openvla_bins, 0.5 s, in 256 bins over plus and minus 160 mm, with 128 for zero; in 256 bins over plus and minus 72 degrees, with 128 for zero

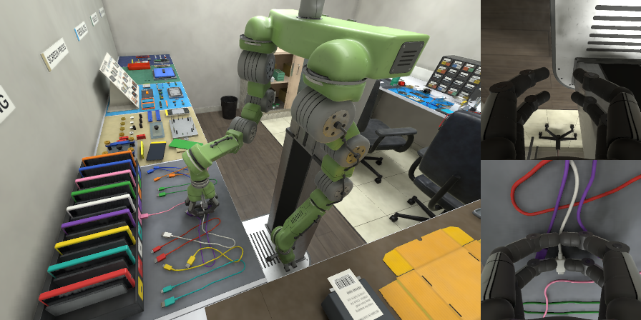R -140 193 818, -3 78 63, -95 17 -27, 0, tips 18 -7 131, 18 6 132, -18 11 129, -18 -13 131. L 224 493 1049, 21 70 68, -35 -60 72, 30, tips 18 23 147, 18 -23 147, -18 -23 147, -18 23 147. Base. Camera 1495, 4 -78 -63

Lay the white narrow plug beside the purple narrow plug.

128 129 129 128 128 128 56 128 103 138 128 162 144 128 155 142 128 100 143 128 128 128 128 128 128 61 128 128 128 128 128 128 128 128 128 128 128 128 128 128 128
